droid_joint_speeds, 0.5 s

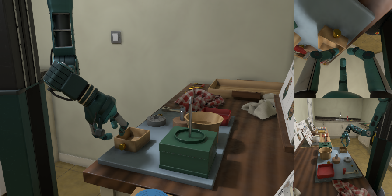R joints 75 6 96 51 -93 150, 288 -230 72, 24 52 -82, -91 42 0, 26, tips 0 -21 153, 18 10 152, -18 10 152. Torso joints 825. Base. Camera 411 -966 380, -3 96 -27, 100 2 -2

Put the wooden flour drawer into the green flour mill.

[-0.06, -0.07, -0.09, -0.01, 0.14, -0.09, 0.82, 0.000, 0.000, 0.000, 0.000, 0.000, 0.000, 0.000, 0.000, 0.000, 0.000, 0.000, 0.000, 0.000]
